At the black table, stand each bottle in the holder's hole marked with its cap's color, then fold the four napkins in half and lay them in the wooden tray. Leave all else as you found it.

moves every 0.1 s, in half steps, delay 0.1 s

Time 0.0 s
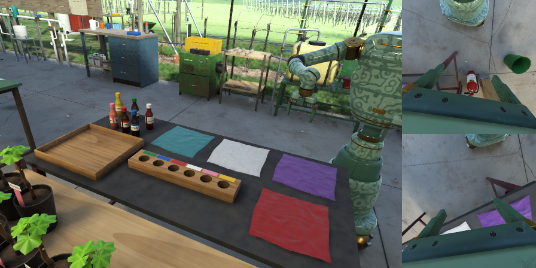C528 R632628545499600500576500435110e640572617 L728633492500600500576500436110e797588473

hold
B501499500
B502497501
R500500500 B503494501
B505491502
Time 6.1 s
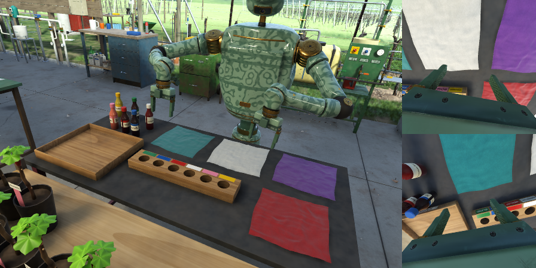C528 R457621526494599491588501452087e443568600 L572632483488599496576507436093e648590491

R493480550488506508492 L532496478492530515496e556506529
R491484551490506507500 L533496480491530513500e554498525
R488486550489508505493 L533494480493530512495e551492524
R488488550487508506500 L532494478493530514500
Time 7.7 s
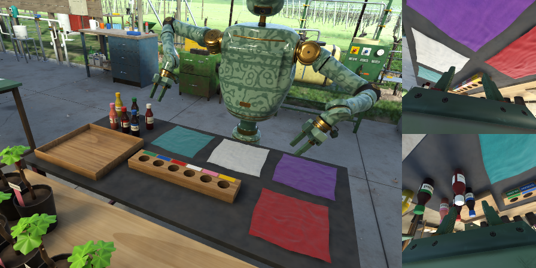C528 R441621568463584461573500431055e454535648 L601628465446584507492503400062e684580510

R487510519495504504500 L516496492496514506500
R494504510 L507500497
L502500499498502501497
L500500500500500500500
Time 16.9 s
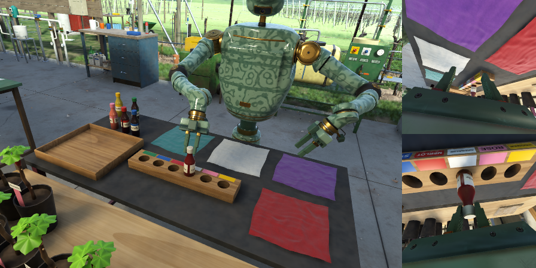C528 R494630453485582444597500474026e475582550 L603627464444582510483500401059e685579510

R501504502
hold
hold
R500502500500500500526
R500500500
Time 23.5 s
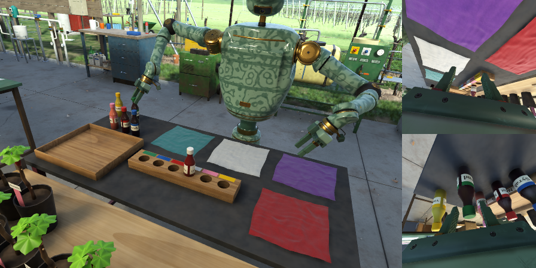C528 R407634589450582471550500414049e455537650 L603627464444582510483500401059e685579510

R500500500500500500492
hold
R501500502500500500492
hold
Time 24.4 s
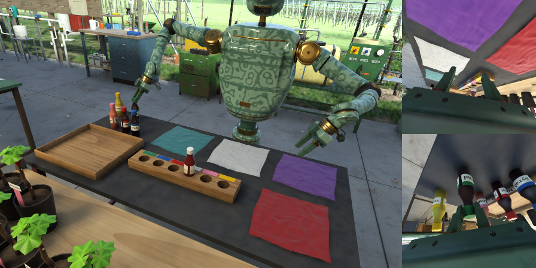C528 R407634589450582471550500414026e455537650 L603627464443582510483500401059e685579510

R508452498
R528438485500494500500
R549436468498488501500e524470518
R564448452498486501500e515486513
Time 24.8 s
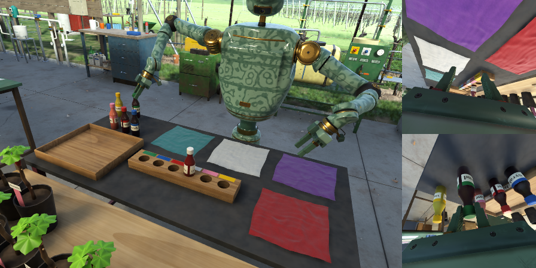C528 R410626588451582471552500414026e458531652 L603627464444582510483500401059e685579510

R574466441500486500500
R577478437500486500500
R577484433497486499500
R574486427497486499500
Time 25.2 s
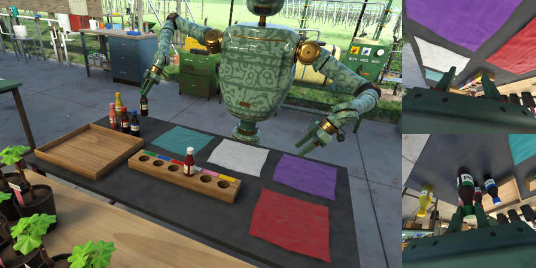C528 R425617576454582466560501420026e459530653 L603627464444582510483500401059e685579510

R569488425500486500500
R563490422500486500500
R558492417497484499500
R551494412497484499500
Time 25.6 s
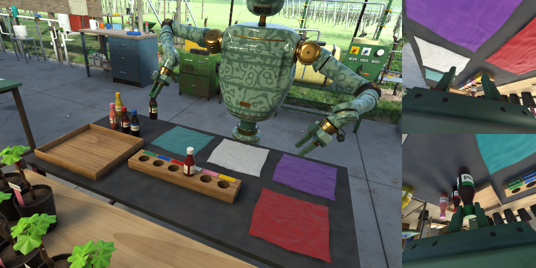C528 R441615559458582462568501427026e451539645 L603627464444582510483500401059e685579510

R545494408500484500500
R535496406498484501500
R525498404497486499500
R519498400497486499500
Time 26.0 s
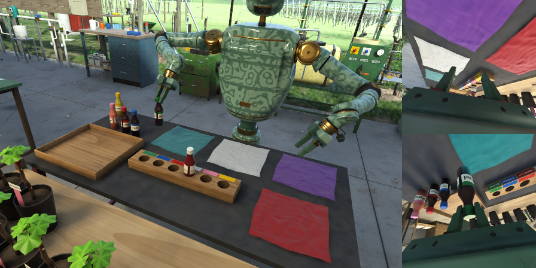C528 R451614536464582456578500437026e443559624 L603627464444582510483500401059e685579510

R511498402498486501500e494544412
R505498403498486501500
R500498401500486500500
R491498402500488500500
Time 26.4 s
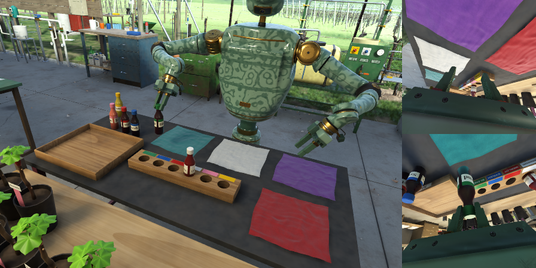C528 R454614516468582452583500445026e443566609 L603627464444582510483500401059e685579510

R484498401498488501500
R475502406498488501500
R470504408498490501500
R470508417498492501500
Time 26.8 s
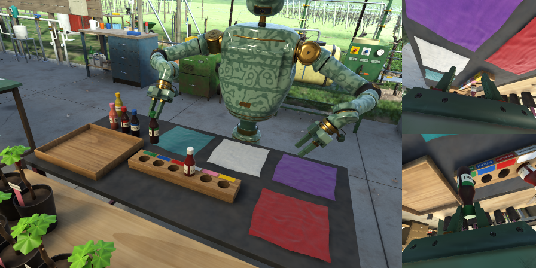C528 R450615492474582450589500454026e447572588 L603627464444582510483500401059e685579510

R470510428498494501500
R474510446498496501500
R480506463498498501500
R487500482
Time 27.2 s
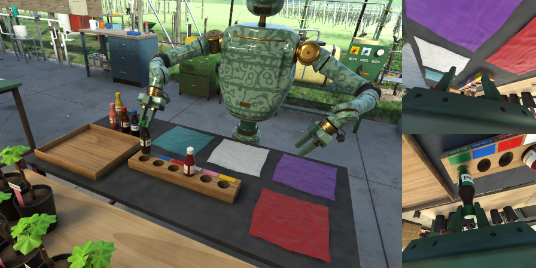C528 R445617478476582448591500458026e450574578 L603627464444582510483500401059e685579510

hold
R497498504
hold
hold
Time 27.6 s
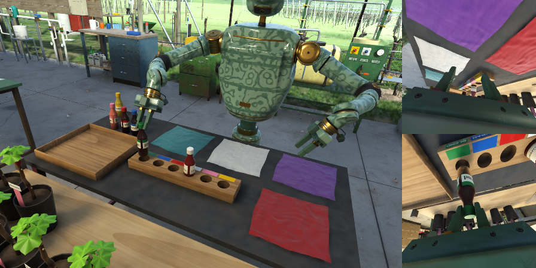C528 R443617475476582448591500458026e451574576 L603627464444582510483500401059e685579510

hold
R501508502
R502518504
R502520504
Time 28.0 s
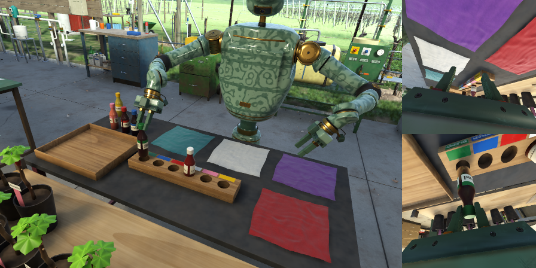C528 R443619476476582448591500458026e451574576 L603627464444582510483500401059e685579510

R501518502
R501520502
R501520502
R501520502
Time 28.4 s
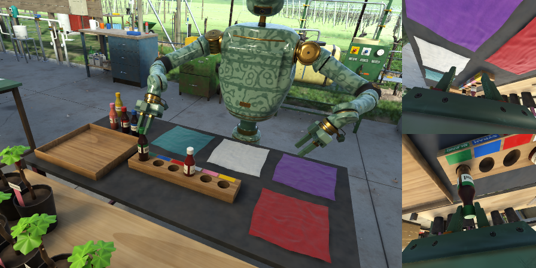C528 R443624476476582448591500458026e452577577 L603627464444582510483500401059e685579510

R501522502
R501522502
R501520502
R500514500
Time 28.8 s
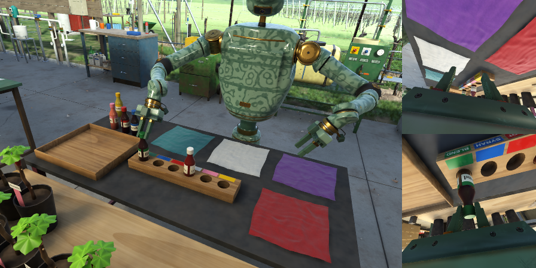C528 R443629476476582448591500458026e453579577 L603627464444582510483500401059e685579510

R500508500
hold
R501502502
hold
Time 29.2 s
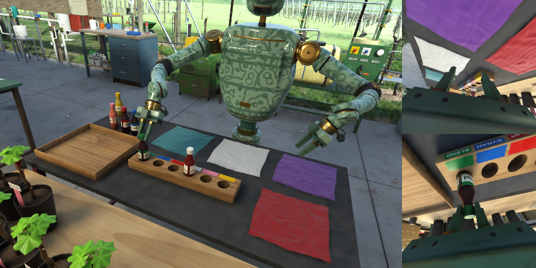C528 R443630476475582448591500458026e454580576 L604627464443582510483500401059e685579510

hold
R501502502500500500526
R500500500
hold
hold
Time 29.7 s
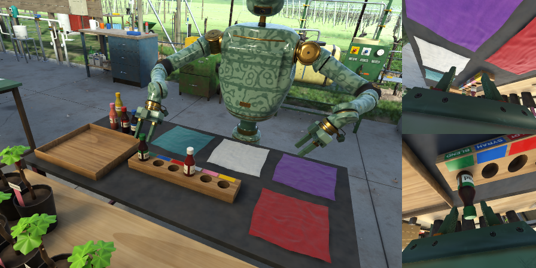C528 R443631476475582448591500458052e454580577 L603627464443582510483500401059e685579510

R501498502
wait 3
R501494502e496490500
R505478511
R509458524
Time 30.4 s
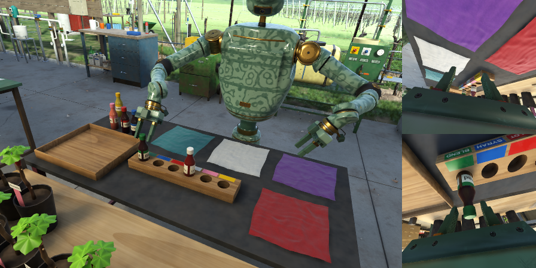C528 R443630476476582448591500458052e453579577 L603627464444582510483500401059e685579510

R515446546502504499500
R518444567502508499500
R506454583500514500500
R492468595500518500500
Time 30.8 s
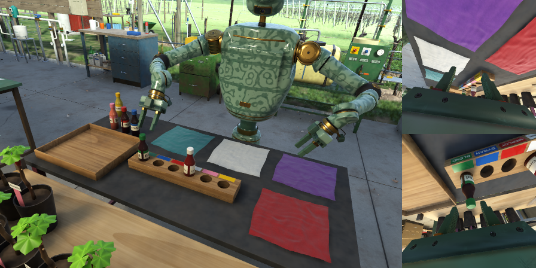C528 R447618487473582449589500454052e447573589 L603627464443582510483500401059e685579510

R480478598502518499500
R471484598502518499500
R466490598502518499500
R465492599500518500500
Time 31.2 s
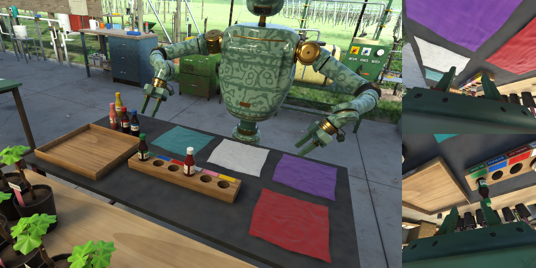C528 R442614509467582453582500442052e443567607 L603627464443582510483500401059e685579510

R465496599500518500500
R463498599502520499500
R462500598502520499500
R459502597500518500500
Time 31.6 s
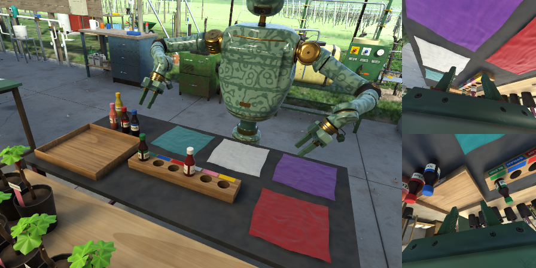C528 R435613528461582457574500433052e443559622 L603627464443582510483500401059e685579510

R458502593500518500500
R456500594502518499500
R453500593502518499500
R452502591500518500500
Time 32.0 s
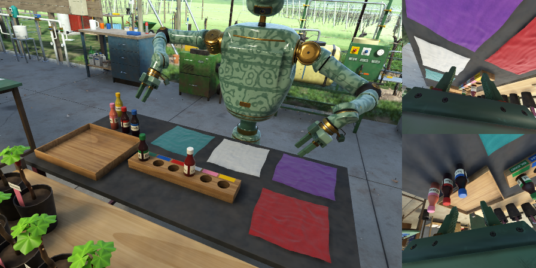C528 R425614549456582463564500423052e447546638 L603627464443582510483500401059e685579510

R451502589500518500500e531456547
R448502591502518499500
R445502590501518502500
R446504587501518502500
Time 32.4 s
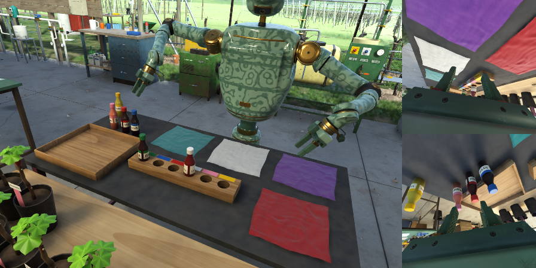C528 R414614569451582470552500415052e454535648 L603627464443582510483500401059e685579510

R443508585502518499500
R440512584502518499500
R440518579500516500500
R439524577500516500500e503504505
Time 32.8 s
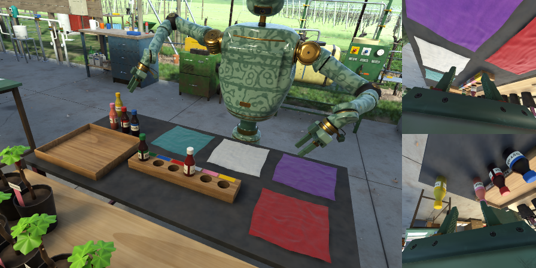C528 R400617590447582478539500408052e459529652 L603627464443582510483500401059e685579510

R442524569501516502500
R449522560501514502500
R460518547500510500500
R472514533500508500500
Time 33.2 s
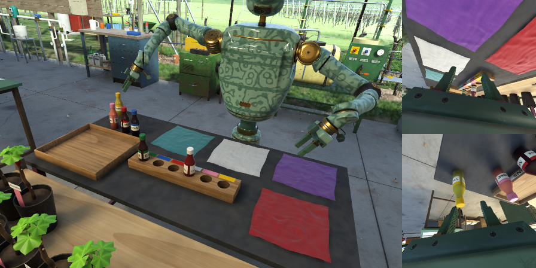C528 R389621603445582483530500404052e458531652 L603627464443582510483500401059e685579510

R485506516
hold
hold
hold
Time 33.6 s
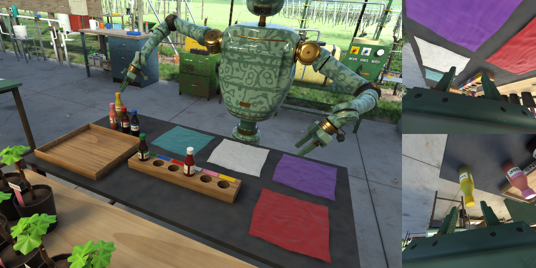C528 R385623607445582485526500403052e457531651 L603627464444582510483500401059e685579510

R492514497
R485528496
R480532496
R480530496500500500497
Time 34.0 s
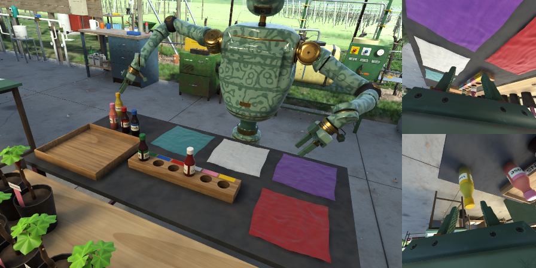C528 R383626607445582485526500403052e456534650 L604627464443582510483500401059e685579510

R482530495
R482528495
R489516496
R497504499
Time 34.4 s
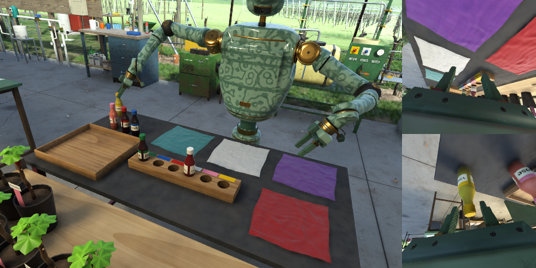C528 R379634605445582485526500404049e452540645 L603627464444582510483500401059e685579510

hold
R501498502500500500492
hold
R500500500500500500492
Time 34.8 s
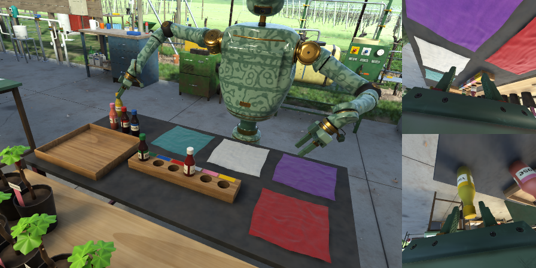C528 R379634605445582485526500403041e452540645 L604627464443582510483500401059e685579510

hold
R500498500500500500492
R500498500
R500498500500500500492
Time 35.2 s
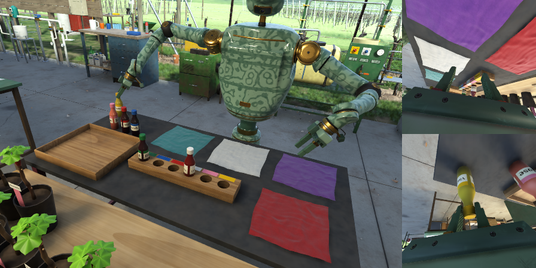C528 R379634605445582485526500403027e452540645 L603627464444582510483500401059e685579510

hold
hold
hold
R503476501
R508452498
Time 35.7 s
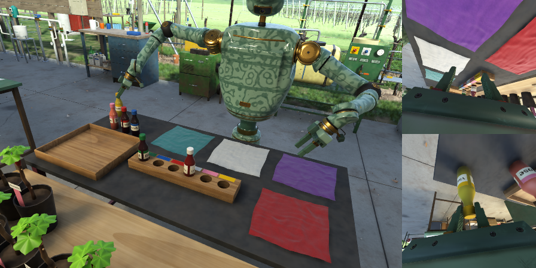C528 R379634605445582485526500404026e452540645 L603627464444582510483500401059e685579510

R529442486501494502500
R551444467501488502500
R564458452500488500500
R573476443497488499500e515494517
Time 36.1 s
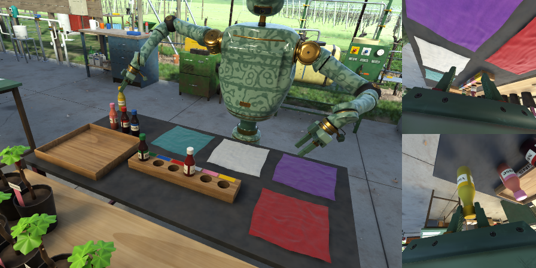C528 R386622601445582483531501405026e456533650 L603627464444582510483500401059e685579510

R577486439497488499500
R579490438500488500500
R578492436500484500500
R576494435497480499500
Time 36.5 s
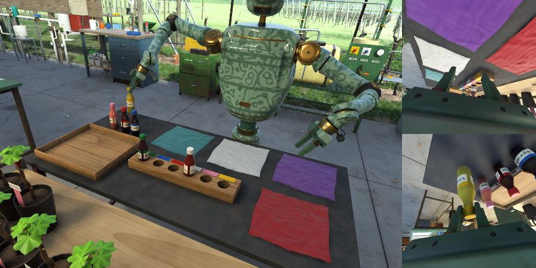C528 R404619587447582478540501408026e458532653 L603627464444582510483500401059e685579510

R576496435499480498500
R576496435500480500500
R577496433500478500500
R575496434499478498500
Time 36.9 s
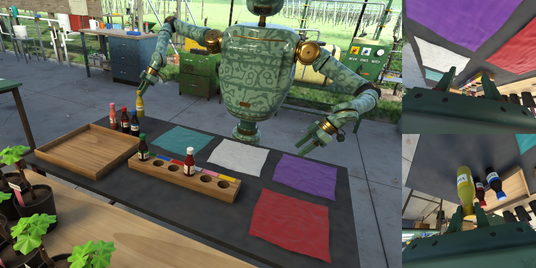C528 R420618573451582470554501416026e456534651 L603627464444582510483500401059e685579510

R572496433499480498500
R570496427498480501500
R565496423498482501500
R560496421499482498500
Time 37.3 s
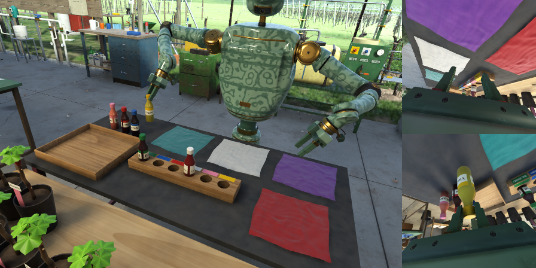C528 R436617557457582462566501425026e451541644 L603627464444582510483500401059e685579510

R556496418499482498500
R555496414498484501500
R553496415498484501500
R553496415499484498500e486552418
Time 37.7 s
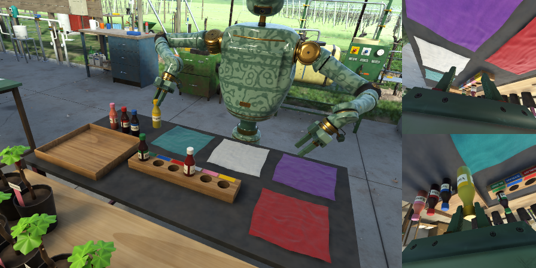C528 R448617539462582457575500434026e445554630 L603627464444582510483500401059e685579510

R559496419499484498500
R563494422498484501500
R566494429498484501500
R571494431499484498500
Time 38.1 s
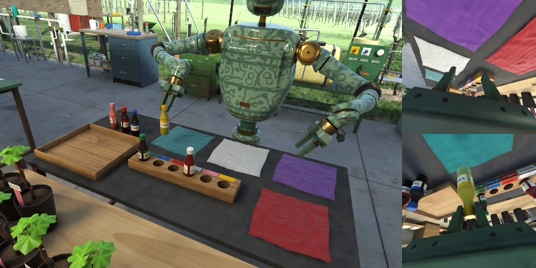C528 R463616519468582452584500445026e443568607 L603627464444582510483500401059e685579510

R575496434499484498500
R576496435498484501500
R577496439498484501500e523520414
R578496441500484500500
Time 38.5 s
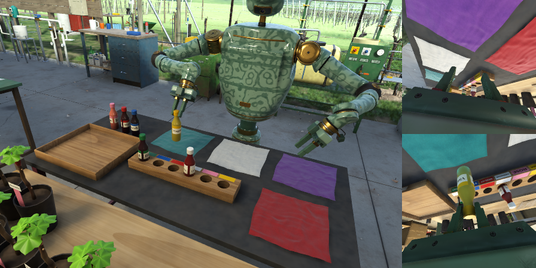C528 R478616506474582449589500454026e446574592 L603627464444582510483500401059e685579510

R577494439499484498500
R577496439499484498500
R578496436500484500500
R576496435498484501500
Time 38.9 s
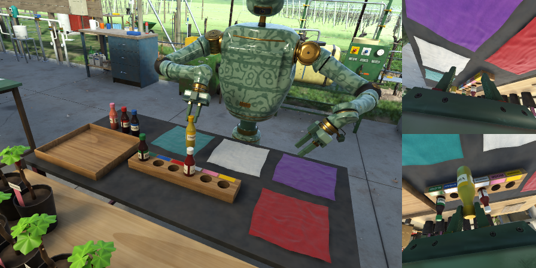C528 R495616492480582446594500465026e453577574 L603627464444582510483500401059e685579510

R573496435497484499500
R570498432499484498500
R567498431500484500500
R565498427498486501500
